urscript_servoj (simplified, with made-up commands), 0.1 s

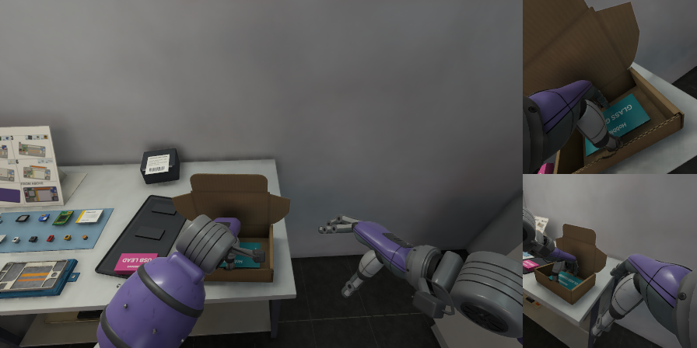R joints 30 62 -24 131 40 -34 47, 439 -139 124, 13 50 -85, 94 20 26, 96, tips 15 -12 123, 21 106 124, 4 106 125, -13 107 122. L joints 47 14 -33 107 0 -82 35, 511 69 23, 0 0 -100, -100 1 0, 44, tips 15 -7 124, 15 -87 125, 6 -45 63, -10 -43 55. Torso joints 364. Base. Camera 190 0 549, 76 0 -65, 0 -100 0
right: servoj([0.5295, 1.0792, -0.4175, 2.2813, 0.7047, -0.5961, 0.8203])
right: rq_move(0)
right: set_thumb([0.015, -0.012, 0.123])
right: set_index([0.021, 0.106, 0.124])
right: set_middle([0.004, 0.106, 0.125])
right: set_ring([-0.013, 0.107, 0.122])
left: servoj([0.8183, 0.2388, -0.5807, 1.8730, -0.0046, -1.4311, 0.6124])
left: rq_move(139)
left: set_thumb([0.015, -0.007, 0.124])
left: set_index([0.015, -0.087, 0.125])
left: set_middle([0.006, -0.045, 0.063])
left: set_ring([-0.010, -0.043, 0.055])
set_torso([0.364])
set_base([0.000, 0.000, 0.0000])

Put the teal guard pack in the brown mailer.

left: rq_move(131)
left: set_thumb([0.015, -0.005, 0.124])
left: set_index([0.015, -0.089, 0.125])
left: set_middle([0.006, -0.044, 0.065])
left: set_ring([-0.010, -0.042, 0.057])
